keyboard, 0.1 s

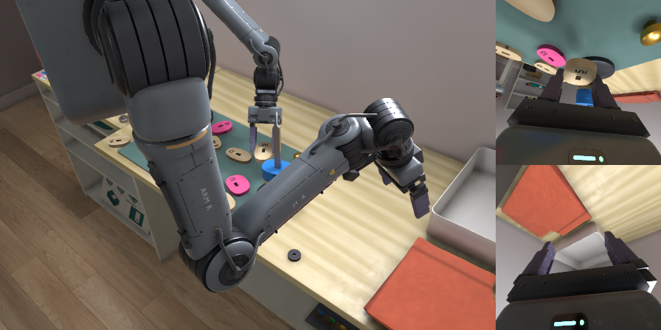R 269 661 648, 32 94 13, -37 0 93, 94. L -14 844 1045, -10 80 -60, 99 0 -16, 53. Base. Camera 948, -5 65 75, 100 7 0

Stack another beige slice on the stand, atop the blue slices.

L> d1 r11 s3 e4 x10
